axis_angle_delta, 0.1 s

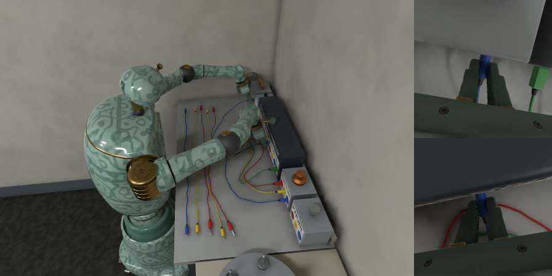R 648 56 53, 39 -6 -92, -16 -99 0, 12. L 708 428 53, 37 -6 -93, -16 -99 0, 12. Base. Camera 216 -813 989, 12 72 -68, 97 -23 -7

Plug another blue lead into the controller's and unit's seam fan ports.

right position: 0.0 0.1 0.0; gripper: 2.7
left position: 0.1 -0.1 0.1; rotation: -0.21 -0.98 0.02 0.7; gripper: 2.6
base: 0.0 0.0 0.0
